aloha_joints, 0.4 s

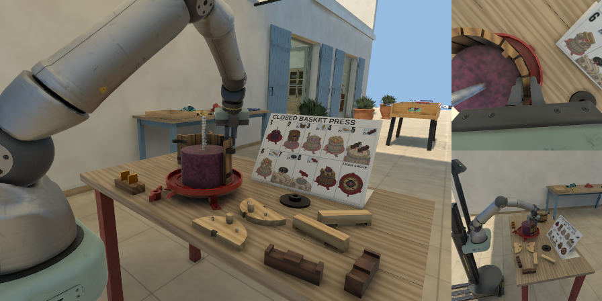R joints 28 44 48 88 -27 48 -27, 653 82 184, 20 23 -95, 77 -64 0, 12. Torso joints 462. Base. Camera -27 -483 361, 74 63 -23, 65 -76 1
[0.493, 0.767, 0.845, 1.543, -0.466, 0.832, -0.467, 0.11, 0.462, 0.000, 0.000, 0.000]

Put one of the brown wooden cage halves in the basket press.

[0.499, 0.766, 0.851, 1.549, -0.458, 0.827, -0.469, 0.00, 0.462, 0.000, 0.000, 0.000]
